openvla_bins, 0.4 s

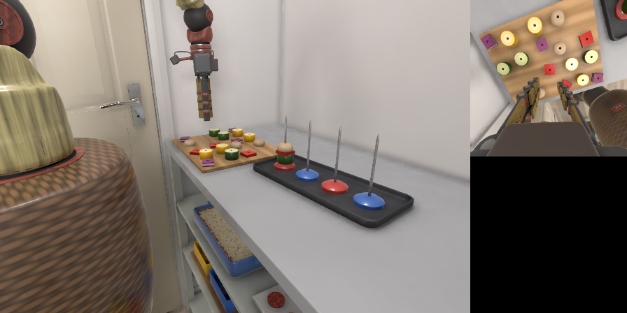R -94 -141 864, 4 94 33, 17 32 -93, 41. Camera 279, -3 -94 -33

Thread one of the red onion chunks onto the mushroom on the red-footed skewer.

75 141 182 129 150 137 79
